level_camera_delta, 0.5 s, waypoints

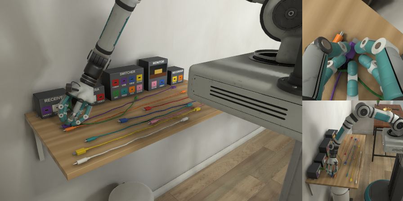R -300 390 757, -44 83 -33, -36 17 92, 23, tips 0 -19 146, 18 -6 146, 11 15 146, -12 17 147, -19 -6 147. Base. Camera 1336, 0 38 93, 100 -1 0

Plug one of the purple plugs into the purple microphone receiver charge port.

R524479525488501515504t500498500i502499500m502502500r499501499l499500499 B500500500
